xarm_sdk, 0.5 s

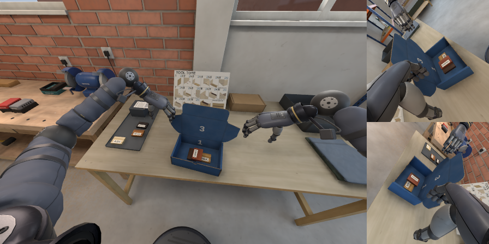R 512 -221 226, 9 2 -100, 12 99 3, 80, tips 15 -1 125, 21 94 126, 4 94 126, -13 95 122, -28 96 107. L 546 207 226, 8 -4 -100, 3 100 -3, 80, tips 15 1 125, 21 -94 125, 4 -95 125, -13 -95 121, -27 -96 107. Base. Head 11 43. Camera 132 16 617, 72 15 -68, 20 -98 0
right.set_servo_cartesian([512.1, -220.6, 226.2, 178.2, 5.0, 173.2])
right.set_gripper_position(707)
right.move_thumb(15.1, -0.8, 124.6)
right.move_index(20.8, 94.1, 125.8)
right.move_middle(3.5, 93.9, 125.6)
right.move_ring(-12.6, 95.0, 121.8)
right.move_little(-27.6, 95.8, 106.7)
left.set_servo_cartesian([546.2, 206.5, 225.9, -178.0, 4.8, 178.5])
left.set_gripper_position(707)
left.move_thumb(15.1, 0.7, 124.7)
left.move_index(20.9, -93.9, 125.5)
left.move_middle(4.1, -94.5, 125.0)
left.move_ring(-12.5, -94.7, 121.4)
left.move_little(-27.4, -95.6, 106.8)
base.move(0.0, 0.0, 0.0)
head.move(11.5, 43.1)

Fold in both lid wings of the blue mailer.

right.set_servo_cartesian([534.1, -174.5, 240.1, 177.1, 12.9, 191.4])
right.set_gripper_position(703)
right.move_thumb(15.2, -0.7, 124.7)
right.move_index(20.7, 94.3, 125.8)
right.move_middle(3.6, 94.0, 125.6)
right.move_ring(-12.6, 94.4, 122.1)
right.move_little(-28.0, 95.3, 106.9)
left.set_servo_cartesian([561.0, 175.3, 239.3, -177.4, 12.5, 160.2])
left.set_gripper_position(711)
left.move_thumb(15.3, 0.7, 124.7)
left.move_middle(3.3, -94.4, 125.0)
left.move_ring(-12.6, -94.5, 121.4)
left.move_little(-27.4, -95.7, 106.7)
base.move(0.1, 0.0, 0.0)
